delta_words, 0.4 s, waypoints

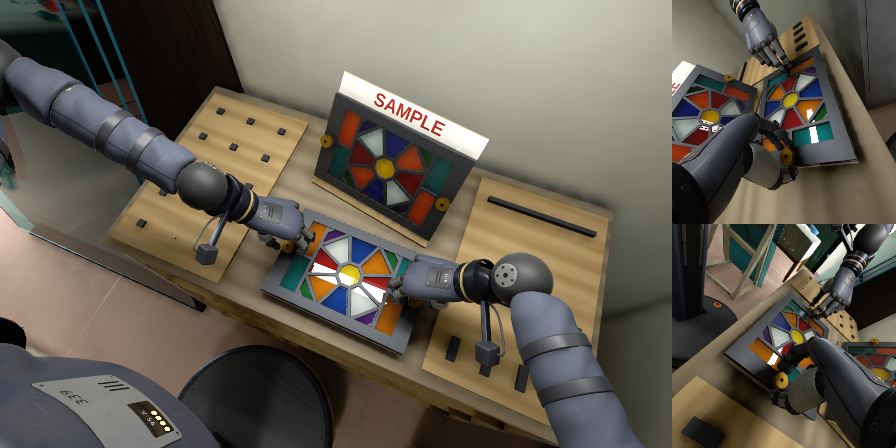R 128 662 151, 0 100 0, -95 0 32, 31, tips 15 24 124, 23 70 125, 6 70 125, -10 40 66, -22 39 60. L -112 662 260, 0 100 0, -100 0 6, 31, tips 15 -24 125, 24 -70 125, 6 -70 126, -10 -40 66, -21 -39 60. Base. Camera 708, -2 91 42, 100 3 0

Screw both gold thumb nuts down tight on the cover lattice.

R left 3 down 1 away 2 tipaway 0 close 1t500501500m500501500r500500500l500500500 L right 3 down 1 close 1t500499500i500500500m500500500r500500500l500500500 B500500500
